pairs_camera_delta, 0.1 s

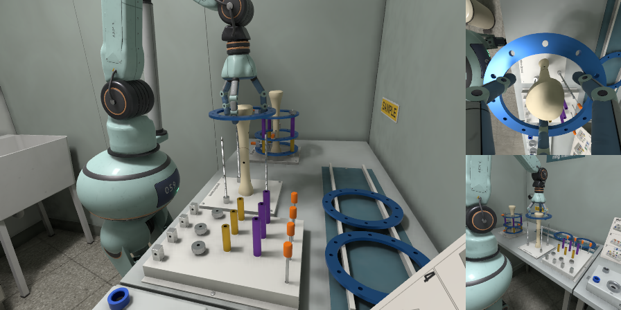R 24 -117 698, 6 94 33, 68 21 -70, 105, tips 0 -58 147, 53 31 151, -54 31 150. Base. Camera 349, -6 -94 -33

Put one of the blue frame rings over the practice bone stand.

position x=-1 y=+26 z=+8 rotation rx=-0.1 ry=+0.0 rz=-0.1 grip=+37 thumb thumb_x=+0 thumb_y=-42 thumb_z=-14 index index_x=+46 index_y=+27 index_z=-27 middle middle_x=-45 middle_y=+27 middle_z=-27 | base forward=+0 left=+0 turn_left=+0.0
